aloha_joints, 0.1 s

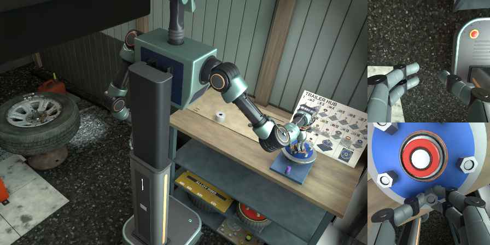R joints -1 53 88 53 -88 115, 410 -525 975, 0 0 -100, -45 -89 0, 5, tips 0 -11 143, 12 14 146, -12 9 145. L joints -32 8 72 0 -41 89, 104 330 659, -2 12 -99, -8 -99 -12, 30, tips 0 24 145, 12 -23 147, -12 -23 147. Torso joints 886. Base. Camera -889 -731 2028, 64 45 -62, 61 -79 6
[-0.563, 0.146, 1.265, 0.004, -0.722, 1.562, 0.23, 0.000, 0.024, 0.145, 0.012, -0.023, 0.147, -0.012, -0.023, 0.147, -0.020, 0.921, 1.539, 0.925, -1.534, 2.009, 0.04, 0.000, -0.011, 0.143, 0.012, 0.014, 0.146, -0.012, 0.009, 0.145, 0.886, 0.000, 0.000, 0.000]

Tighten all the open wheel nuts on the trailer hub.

[-0.563, 0.146, 1.263, 0.005, -0.721, 1.561, 0.24, 0.000, 0.024, 0.146, 0.012, -0.023, 0.147, -0.012, -0.023, 0.147, -0.016, 0.916, 1.544, 0.920, -1.542, 2.112, 0.00, 0.000, 0.011, 0.131, 0.012, -0.007, 0.137, -0.012, -0.006, 0.138, 0.886, 0.000, 0.000, 0.000]
